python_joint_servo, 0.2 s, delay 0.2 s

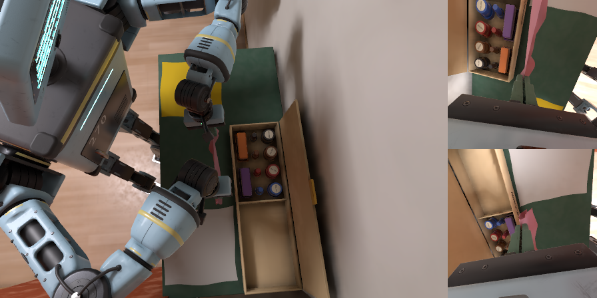R joints 118 27 -108 108 -94 74 -32, 467 -95 205, 22 -1 -98, -90 -39 -20, 2. L joints 107 32 -95 126 76 -83 28, 382 85 202, 24 -6 -97, -90 -39 -20, 2. Torso joints 491. Base. Camera 513 -173 1039, -9 25 -96, 94 34 0
right.servo_j([2.066, 0.473, -1.884, 1.882, -1.640, 1.289, -0.559])
right.gripper.move(0.002)
left.servo_j([1.876, 0.564, -1.663, 2.204, 1.334, -1.451, 0.481])
left.gripper.move(0.002)
torso.move(0.491)
base.move(0.000, 0.000, 0.000)

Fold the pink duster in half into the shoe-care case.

right.servo_j([2.040, 0.509, -1.890, 1.677, -1.694, 1.205, -0.772])
right.gripper.move(0.000)
left.servo_j([1.882, 0.440, -1.676, 1.945, 1.245, -1.395, 0.366])
left.gripper.move(0.000)
